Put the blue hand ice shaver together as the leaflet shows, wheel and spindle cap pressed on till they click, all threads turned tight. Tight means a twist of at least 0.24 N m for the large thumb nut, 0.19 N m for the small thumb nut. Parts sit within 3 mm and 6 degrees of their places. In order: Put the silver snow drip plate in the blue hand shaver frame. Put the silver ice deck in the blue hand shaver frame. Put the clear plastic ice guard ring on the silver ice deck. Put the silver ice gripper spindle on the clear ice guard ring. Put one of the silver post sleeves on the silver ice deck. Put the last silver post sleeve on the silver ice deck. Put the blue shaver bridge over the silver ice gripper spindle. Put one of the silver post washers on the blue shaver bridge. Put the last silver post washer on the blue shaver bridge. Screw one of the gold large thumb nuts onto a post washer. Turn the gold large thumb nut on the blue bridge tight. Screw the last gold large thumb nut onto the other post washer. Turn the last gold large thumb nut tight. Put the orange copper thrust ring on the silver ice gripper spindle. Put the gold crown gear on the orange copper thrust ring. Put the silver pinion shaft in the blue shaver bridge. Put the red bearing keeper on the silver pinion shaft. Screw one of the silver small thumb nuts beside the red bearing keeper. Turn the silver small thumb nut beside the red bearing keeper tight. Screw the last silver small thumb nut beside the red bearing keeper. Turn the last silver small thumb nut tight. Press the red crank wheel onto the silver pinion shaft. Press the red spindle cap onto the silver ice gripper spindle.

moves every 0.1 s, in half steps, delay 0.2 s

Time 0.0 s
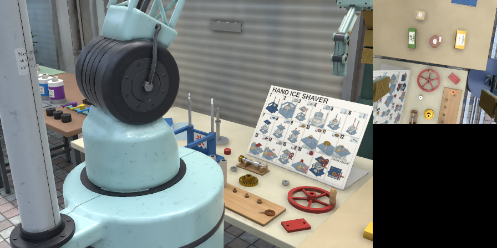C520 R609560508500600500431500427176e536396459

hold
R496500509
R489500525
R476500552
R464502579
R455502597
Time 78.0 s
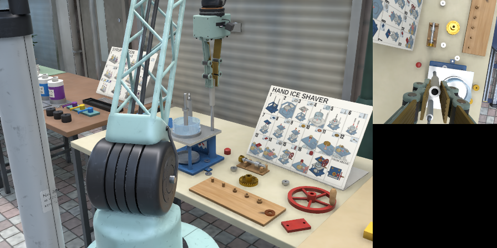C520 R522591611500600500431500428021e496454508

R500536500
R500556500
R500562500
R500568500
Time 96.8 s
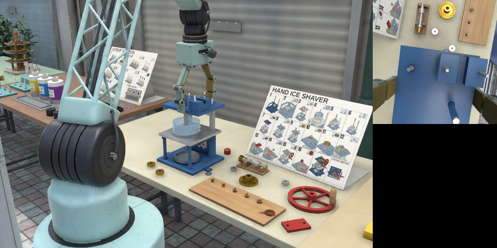C520 R506613609500600500431500427150e474449527

R500492500
hold
hold
hold
hold
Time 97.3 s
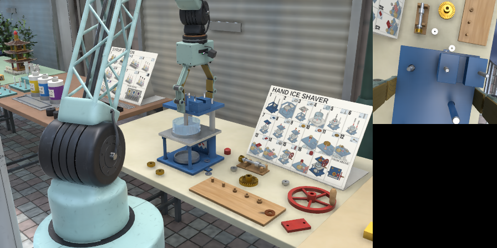C520 R506613609500600500431500427150e474449527

hold
R500500500500500500514
hold
hold
hold
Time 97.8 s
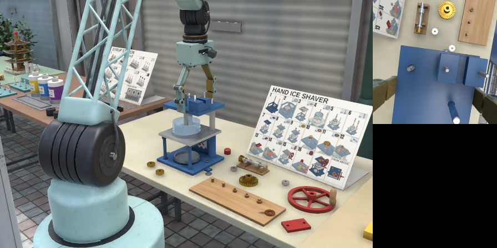C520 R507613609500600500431500428150e474449527

hold
hold
hold
hold
R498500500
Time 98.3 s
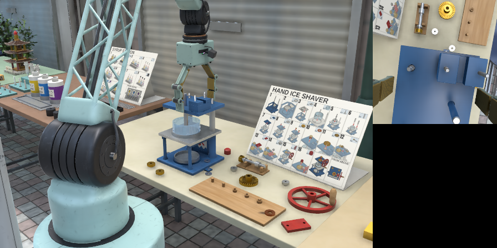C520 R507613609500600500431500427164e474449528

hold
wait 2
R500486500
R502468500
R502442498
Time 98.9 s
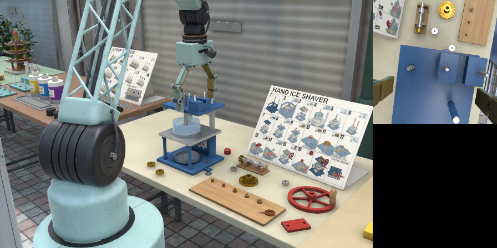C520 R506613609500600500431500427164e474449528

R502428498
R504428491500504500500
R511442483498508498460
R519458474495516497460
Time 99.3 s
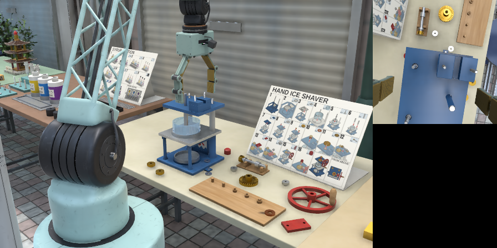C520 R507602608500600501431500427164e472445522

R525468464493526497460
R533482454491540496460
R536492447486554493460
R536502447482566494460
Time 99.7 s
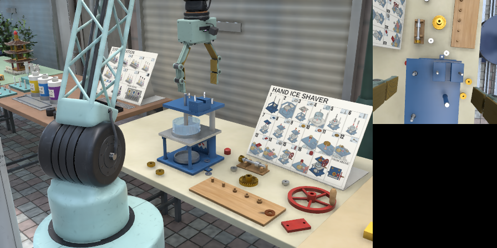C520 R510592603502600499423500436144e470442514

R536506447480574494460
R536508447479576496460
R534508448477576499460
R534508450478576501466
